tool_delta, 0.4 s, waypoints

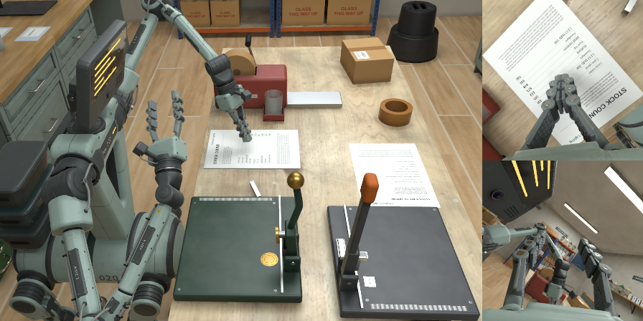R -216 596 1012, -9 -52 85, 88 -45 -18, 62. L -18 854 1226, 31 93 -20, -55 0 -84, 0. Camera 903, -2 61 79, 100 4 0

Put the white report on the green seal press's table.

R475504534490514542494 L492499518500500500501
